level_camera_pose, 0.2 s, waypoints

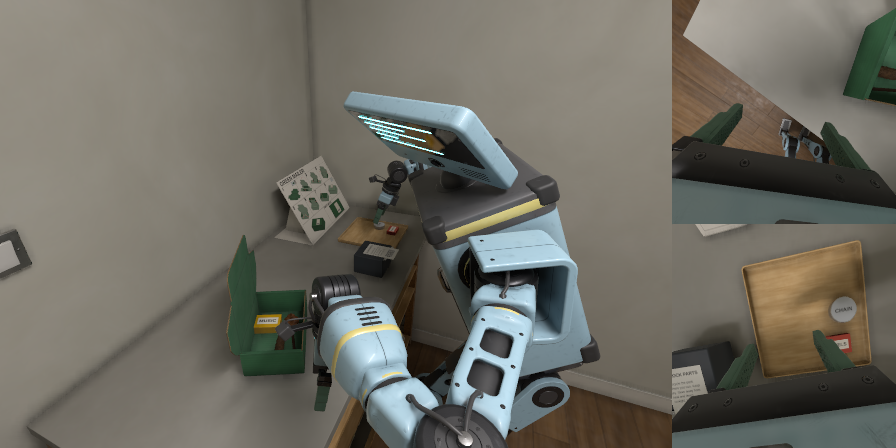R 164 634 1354, -29 95 12, 37 -1 93, 78. L -44 596 514, -16 99 0, -2 0 100, 110. Base. Camera 754, -1 44 90, 100 2 0
R541659588471595512537499593078 L489649378484599500498500600110 B500500500

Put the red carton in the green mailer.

R551658598470594514539499592078
